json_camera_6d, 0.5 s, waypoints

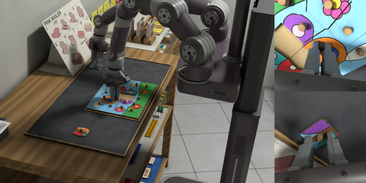R -211 -146 2210, -16 90 39, 66 40 -64, 28. L -101 25 1930, -5 86 51, -91 18 -38, 10. Base. Camera 1041, 4 -86 -51
{"right": {"position": [-0.211, -0.146, 2.210], "rotation": [0.731, -0.156, 0.664, 0.662, 0.396, -0.636], "gripper": 0.028}, "left": {"position": [-0.101, 0.025, 1.930], "rotation": [0.421, 0.481, -0.769, -0.906, 0.178, -0.384], "gripper": 0.010}, "base": [0.000, 0.000, 0.000]}

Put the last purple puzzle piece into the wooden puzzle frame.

{"right": {"position": [-0.212, -0.142, 2.211], "rotation": [0.731, -0.155, 0.665, 0.662, 0.398, -0.635], "gripper": 0.028}, "left": {"position": [-0.101, 0.026, 1.930], "rotation": [0.420, 0.481, -0.769, -0.906, 0.177, -0.384], "gripper": 0.000}, "base": [0.000, 0.000, 0.000]}
